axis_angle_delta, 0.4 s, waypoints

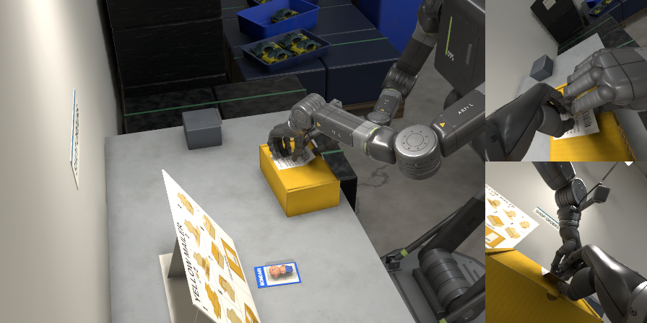R 465 -43 113, 84 8 -53, 53 6 85, 23, tips 15 26 125, 21 64 125, 4 64 125, -12 64 122, -28 67 109. L 511 -41 101, 0 2 -100, -38 93 2, 15, tips 15 -31 124, 21 -61 125, 4 -62 125, -12 -63 122, -27 -65 109. Base. Camera 842 1338 1085, -11 -81 -58, -98 17 -5

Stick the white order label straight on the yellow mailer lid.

right position: -2.1 -0.6 0.5; rotation: -0.71 0.28 0.64 0.1; gripper: 2.1; thumb: -0.2 0.2 0.0; index: 0.0 0.0 0.0; middle: 0.0 0.0 0.0; ring: 0.0 0.0 -0.1; little: 0.0 0.0 0.0
left position: -0.1 0.2 -0.6; rotation: 0.97 0.07 0.23 0.8; gripper: 1.8; thumb: 0.0 0.0 0.0; index: 0.0 -0.5 0.2; middle: -0.1 -0.2 0.2; ring: 0.0 0.0 0.0; little: 0.0 0.0 0.0
base: 0.0 0.0 0.0
